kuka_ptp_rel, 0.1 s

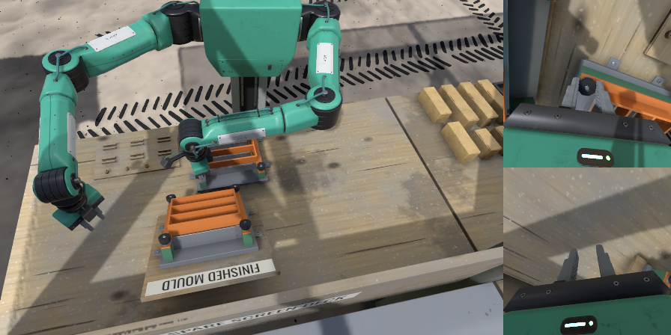R joints 97 48 -101 63 -83 86 -41, 720 -458 117, 0 0 -100, -83 56 0, 31. L joints 90 -5 -94 77 90 -86 -168, 546 -170 79, 0 0 -100, -94 -35 0, 27. Torso joints 598. Base. Camera 1076 -27 953, -54 2 -84, 2 100 1

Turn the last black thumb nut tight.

L: PTP_REL {A1 0.32, A2 -0.03, A3 -0.40, A4 -0.02, A5 0.42, A6 0.34, A7 -0.02}
L: GRIP(0.0)
